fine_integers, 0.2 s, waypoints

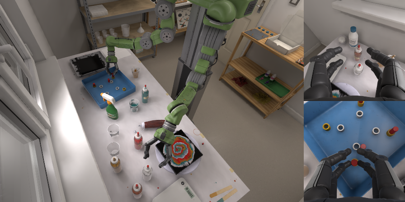R 425 -393 65, 29 45 -85, 83 -55 0, 12, tips 18 -14 146, 18 14 146, -18 15 147, -18 -16 147. L 601 460 276, 73 37 -57, 45 -89 -1, 60, tips 18 38 147, 18 -38 147, -18 -38 147, -18 38 147. Base. Camera 798 661 1030, -39 -50 -77, -82 56 5
42456,-39270,6459,-24548,-13187,-7063,1218,1842,-1426,14643,1842,1393,14629,-1842,1513,14727,-1842,-1596,14724,60058,45984,27604,-25351,-5989,-13203,5979,1844,3795,14677,1842,-3784,14682,-1842,-3784,14681,-1842,3782,14682,0,0,0

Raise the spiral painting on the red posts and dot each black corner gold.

42459,-39360,6065,-24594,-13188,-7036,1219,1842,-1440,14647,1842,1425,14641,-1842,1294,14718,-1842,-1201,14628,60037,46007,27614,-25357,-5997,-13191,5999,1844,3814,14679,1842,-3757,14664,-1842,-3757,14664,-1842,3753,14664,16,1,1
